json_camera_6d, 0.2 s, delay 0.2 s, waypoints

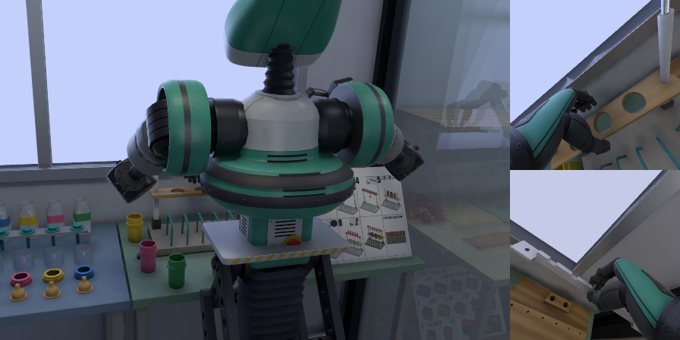R 214 -139 1732, -10 89 45, -28 -46 84, 3, tips 16 38 124, 24 56 126, 5 56 124, -10 43 56, -22 41 51. L -181 46 1645, -5 95 31, 31 31 -90, 74, tips 15 -2 125, 21 -91 126, 4 -91 126, -12 -92 122, -28 -92 108. Base. Camera 724, 6 -95 -31
{"right": {"position": [0.214, -0.139, 1.732], "rotation": [-0.956, 0.040, -0.291, -0.276, -0.460, 0.844], "gripper": 0.003, "thumb": [0.016, 0.038, 0.124], "index": [0.024, 0.056, 0.126], "middle": [0.005, 0.056, 0.124], "ring": [-0.010, 0.043, 0.056], "little": [-0.022, 0.041, 0.051]}, "left": {"position": [-0.181, 0.046, 1.645], "rotation": [0.948, -0.050, 0.315, 0.314, 0.310, -0.898], "gripper": 0.074, "thumb": [0.015, -0.002, 0.125], "index": [0.021, -0.091, 0.126], "middle": [0.004, -0.091, 0.126], "ring": [-0.012, -0.092, 0.122], "little": [-0.028, -0.092, 0.108]}, "base": [0.000, 0.000, 0.000]}

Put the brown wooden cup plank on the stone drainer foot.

{"right": {"position": [0.214, -0.139, 1.732], "rotation": [-0.956, 0.042, -0.292, -0.278, -0.461, 0.843], "gripper": 0.000, "thumb": [0.019, 0.058, 0.116], "index": [0.022, 0.045, 0.122], "middle": [0.006, 0.049, 0.121], "ring": [-0.010, 0.043, 0.056], "little": [-0.021, 0.040, 0.052]}, "left": {"position": [-0.179, 0.013, 1.635], "rotation": [0.945, -0.043, 0.325, 0.322, 0.301, -0.898], "gripper": 0.075, "thumb": [0.015, -0.002, 0.125], "index": [0.021, -0.091, 0.126], "middle": [0.004, -0.091, 0.126], "ring": [-0.012, -0.092, 0.122], "little": [-0.028, -0.093, 0.108]}, "base": [0.000, 0.000, 0.000]}
